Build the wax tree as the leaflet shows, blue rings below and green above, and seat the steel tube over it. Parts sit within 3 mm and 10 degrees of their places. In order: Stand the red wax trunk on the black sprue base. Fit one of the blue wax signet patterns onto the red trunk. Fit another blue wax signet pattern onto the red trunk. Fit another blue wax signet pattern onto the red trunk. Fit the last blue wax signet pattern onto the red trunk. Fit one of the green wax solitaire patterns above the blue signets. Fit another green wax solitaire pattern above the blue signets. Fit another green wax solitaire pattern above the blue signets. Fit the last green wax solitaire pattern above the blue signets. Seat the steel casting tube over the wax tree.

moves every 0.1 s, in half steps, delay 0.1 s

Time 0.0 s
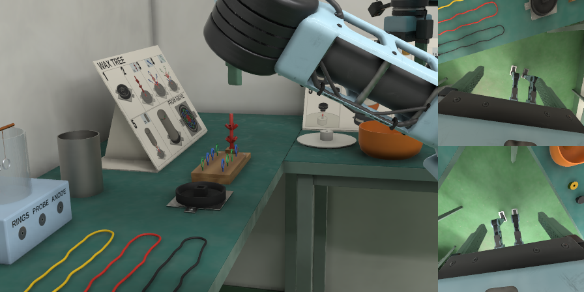C515 R596547540500600500569500572110e660508579 L518535478500600499570500572110e513507406

hold
B501500504
B505502514
B509504527
B514506540
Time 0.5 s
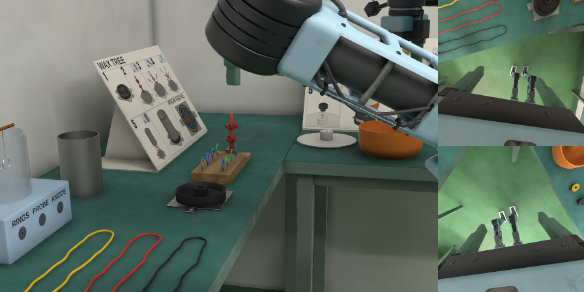C515 R590547539500600500566500575110e653508580 L515535474500600499567500575110e513507402

B518508552
B520509561
B522510568
B524511573
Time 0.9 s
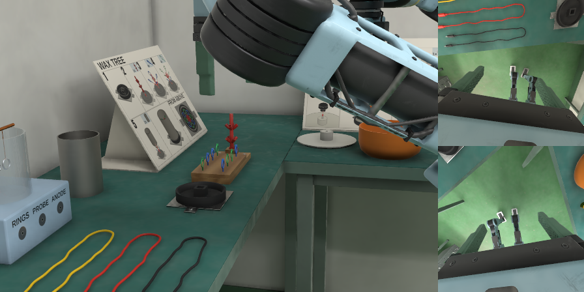C515 R569547532500600500554500584110e629508582 L504535456500600499554500584110e513507388

B524511573
B524511573
B523510570
B521509563
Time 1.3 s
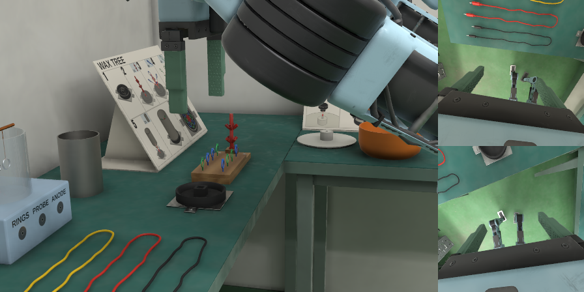C515 R540547516500600500534500594110e588508578 L494535428500600500535500594110e518507363

B518508555
B515506544
B511504531
B506503518
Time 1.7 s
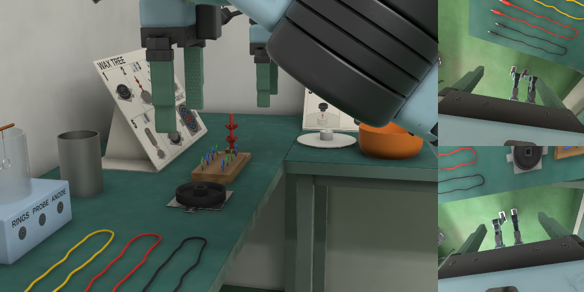C515 R521547501500600500518500598110e554508568 L491535406500600500519500598110e526507343

hold
hold
hold
hold
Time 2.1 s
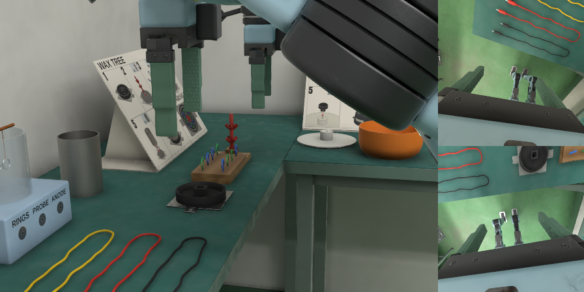C515 R521547499500600500517500599110e553508567 L491535404500600500518500598110e527507342

hold
hold
hold
R500504515500500500460
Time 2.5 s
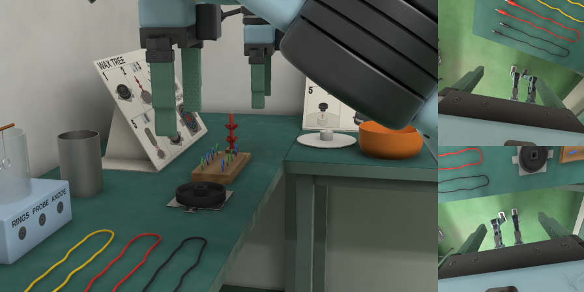C515 R521547499500600500517500599110e553508567 L491535404500600500518500598110e527507342

R497510534500500500460
R493516561500502500460
R491520582500502500460
R490522595500502500460
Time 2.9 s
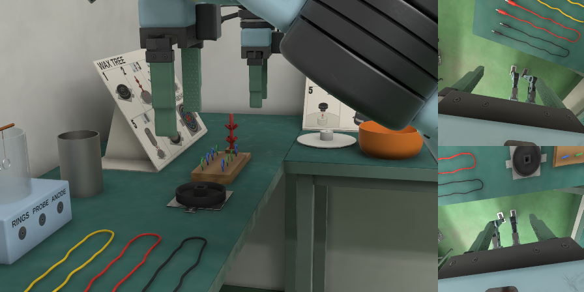C515 R520549509500600500517500598069e556511572 L491535404500600500518500598110e527507342

R490520595500502500465e550530548
R491520599e553526543
R490518602502502499500
R488518602500504500500
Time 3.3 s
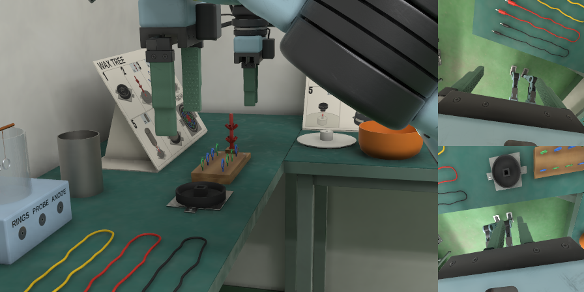C515 R517555533500600500519500598026e569520585 L491535404500600500518500598110e527507342

R488518600
R489516600503502501500
R491514597503504501500
R489514600e535516516
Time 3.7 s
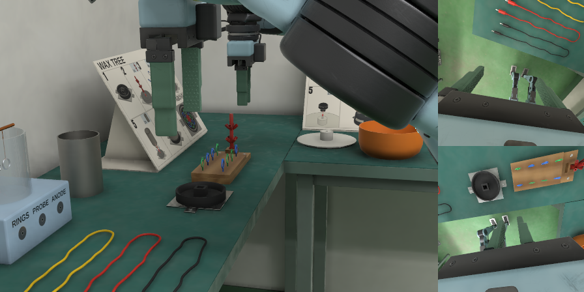C515 R515558552500600500521500598026e576526590 L491535405500600500518500598110e527507342

R488516602500504500500e531512513
R490514602e524512510
R490516602503502501500e518510508
R488516602503502501500
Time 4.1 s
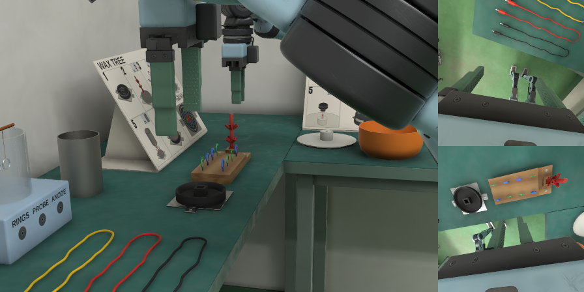C515 R512562577500600499524501597026e584529593 L491535405500600500518500598110e527507342

R488516600
R489520600502504499500
R490524595
R490526580
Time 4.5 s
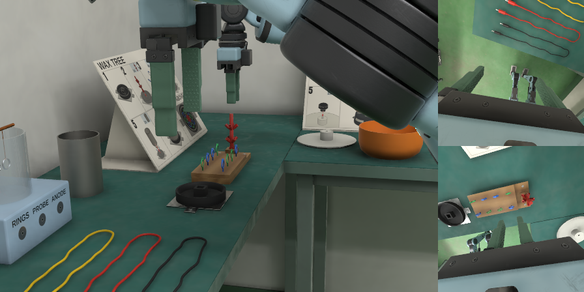C515 R510566599501600499526500597026e583532593 L491535405500600500518500598110e527507342

R492526564
R495520539501502502500
R497514519
R499506507
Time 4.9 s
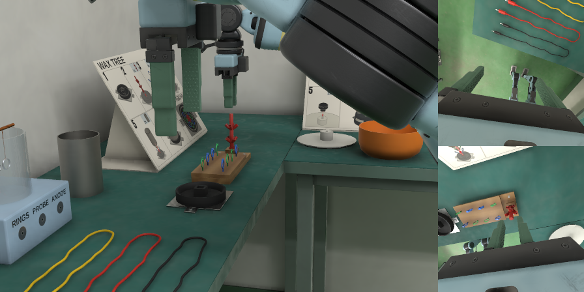C515 R509571609500600499526501596026e582533593 L491535405500600500518500598110e527507342

hold
hold
R498510496
R500520494
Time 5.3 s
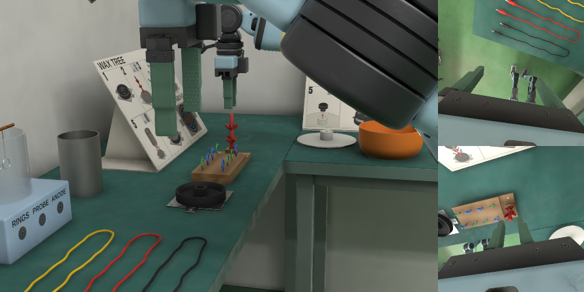C515 R509572609500600500526500596026e582533593 L491535404500600500518500598110e527507342

R502530495
R501534497e512502502
R500532500e505502502
R500524500
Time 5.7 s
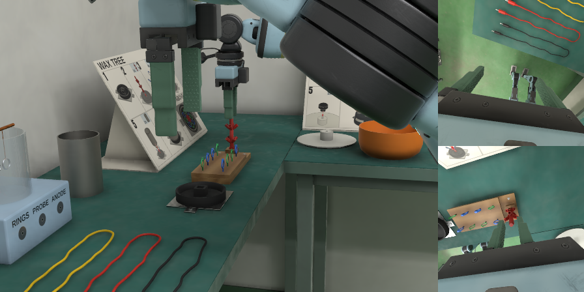C515 R509578608500600500526500596026e583534594 L491535405500600500518500598110e527507342

hold
hold
R500500500
R500500500500500500494
hold
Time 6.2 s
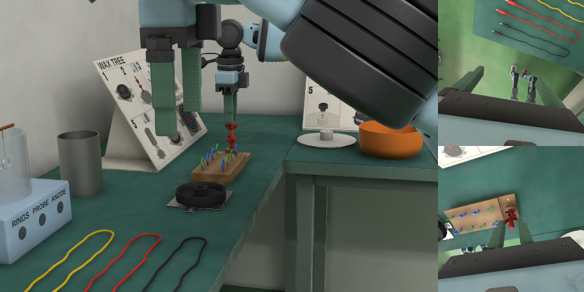C515 R509580608500600500526500596026e584535594 L491535404500600500518500598110e527507342

R500500500500500500494
hold
R500500500500500500494
hold
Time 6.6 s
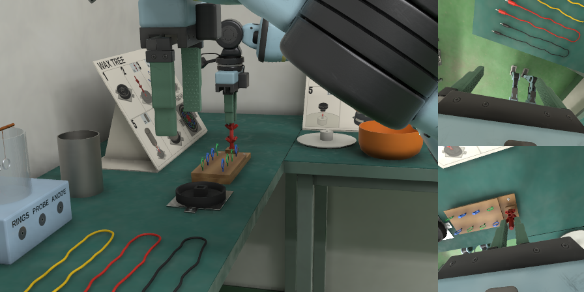C515 R509580608500600500526500596016e584535594 L491535404500600500518500598110e527507342

R500500500500500500497
hold
hold
R500500500500500500497
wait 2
R500494500
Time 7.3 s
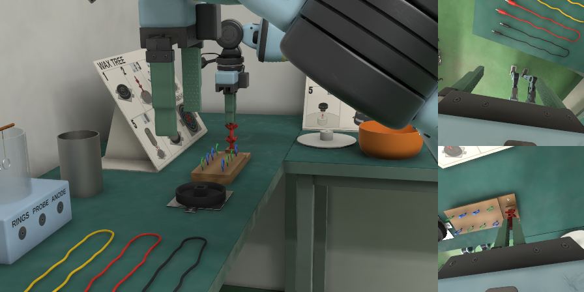C515 R509580608500600500526500596009e584535594 L491535404500600500518500598110e527507342

R499484498
R497468493
R496456484
R489454459
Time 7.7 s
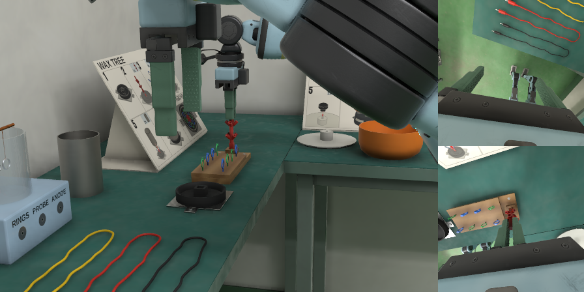C515 R509577607500600500526500596009e583534594 L491535405500600500518500598110e527507342

R485462433
R479474413
R475484404e478484490
R475492402
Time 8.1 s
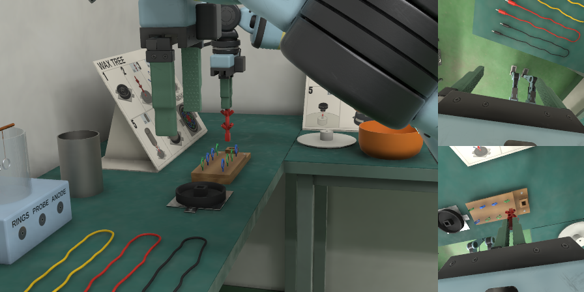C515 R505568592500600500526500596009e579531592 L491535404500600500518500598110e527507342

R476494402
R476498400
R475500398
R475504398e458486476
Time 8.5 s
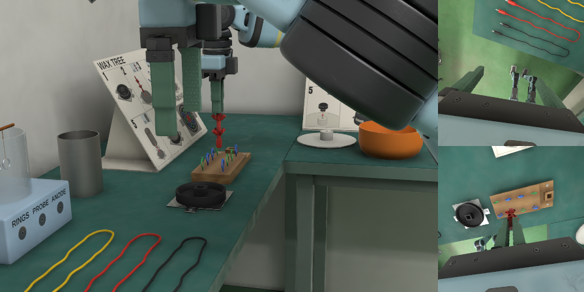C515 R500567570500600500526500596009e571529588 L491535405500600500518500598110e527507342

R474506396
R476510400500500500500
R477514403
R479520413
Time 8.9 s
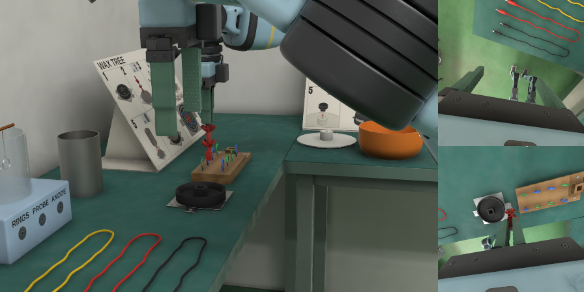C515 R494569548500600501527499596009e560527581 L491535404500600500518500598110e527507342

R483522429e462500472
R489522453e477498481
R494516474
hold
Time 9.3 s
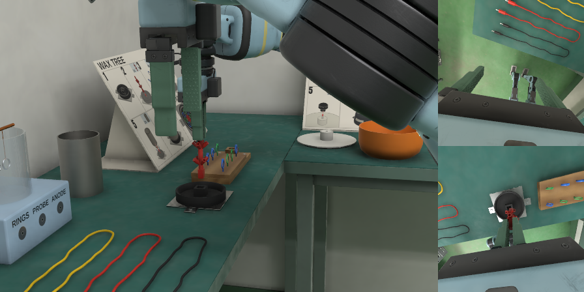C515 R491573534500600501527499596009e554527577 L491535404500600500518500598110e527507342

R499502498
hold
hold
R499504503
R500508504
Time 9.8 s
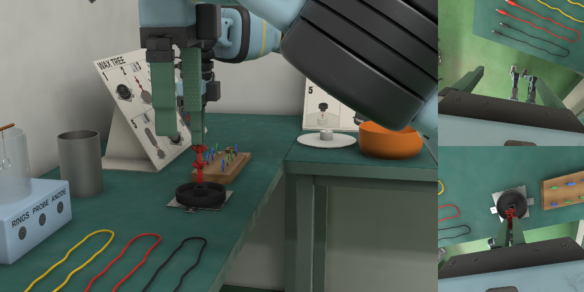C515 R491574533500600500526500596009e554527576 L491535404500600500518500598110e527507342

R500512504498500501500
R500516504
R502518504
R501520502
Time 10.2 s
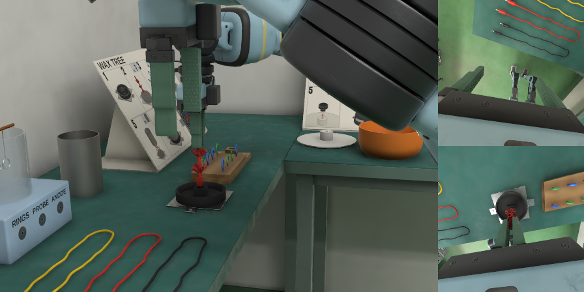C515 R491577534500600499526501596009e554529578 L491535405500600500518500598110e527507342

R500518500
R500518500
R500514500
R500510500
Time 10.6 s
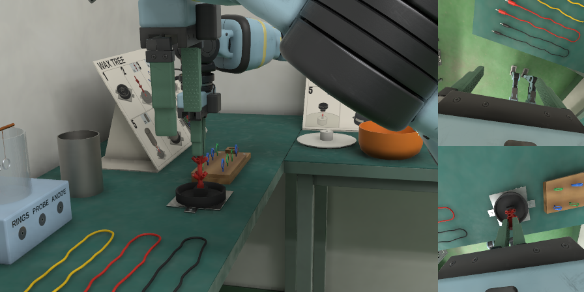C515 R491581534500600499526501596009e554531578 L491535405500600500518500598110e527507342

R500506500
hold
hold
R500506500500500500522
hold
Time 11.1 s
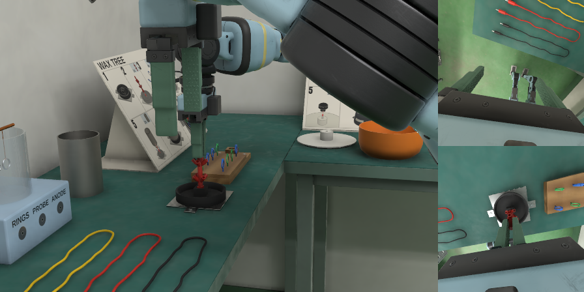C515 R491581534500600500527501596009e554531578 L491535404500600500518500598110e527507342

hold
hold
hold
hold
R500494500
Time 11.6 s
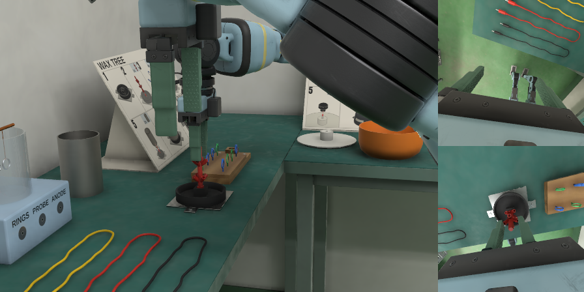C515 R491582534500600500527501596031e554532578 L491535404500600500518500598110e527507342

R500484500
R501470508
R506454519
R515452541
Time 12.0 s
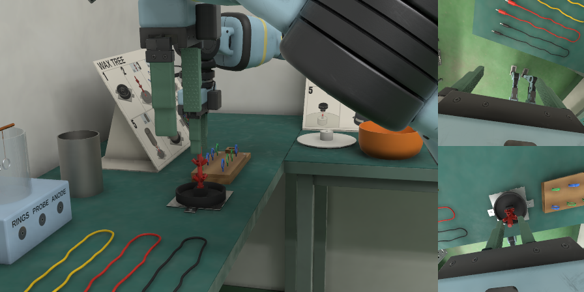C515 R492575536499600500526501596031e555529578 L491535404500600500518500598110e527507342

R524466568e542488528
R530484587e554498536
R532500597e559510538
R532514597e558516534
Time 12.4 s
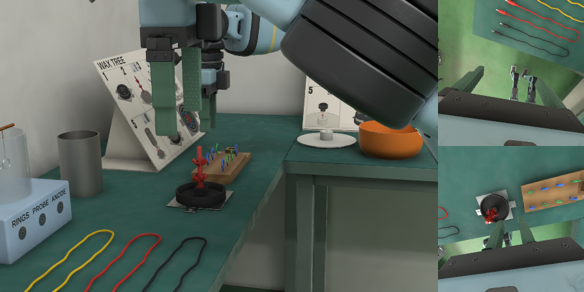C515 R498571554499600499526501596031e566529586 L491535405500600500518500598110e527507342

R534520596e554516530
R533526595e555520527
R533530595502500499500e553520523
R531536591e547522519
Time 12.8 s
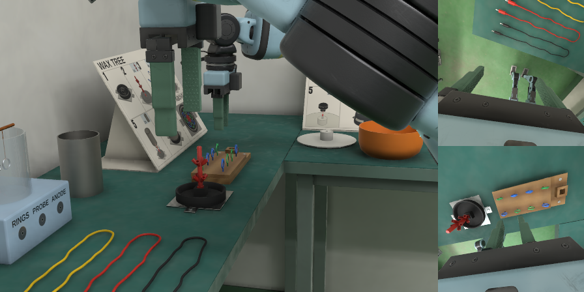C515 R504576572499600499526501596031e576532591 L491535404500600500518500598110e527507342

R530540587e541518515
R525540576
R519538557
R513530536
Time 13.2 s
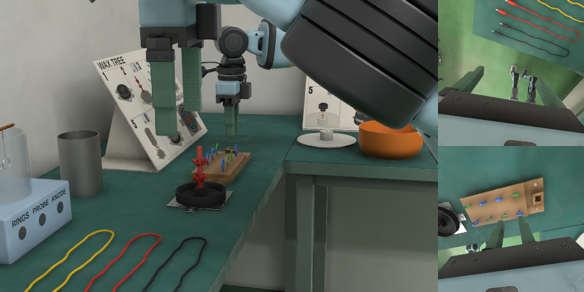C515 R510585591500600500526500596031e586537595 L491535405500600500518500598110e527507342

R508520518
R503510507
R501504502
hold
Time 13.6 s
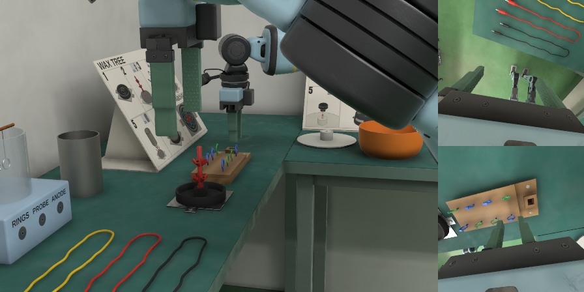C515 R511588594500600500527500596031e588538595 L491535404500600500518500598110e527507342

R500500500
R500500500500498500500
hold
hold
R500508500
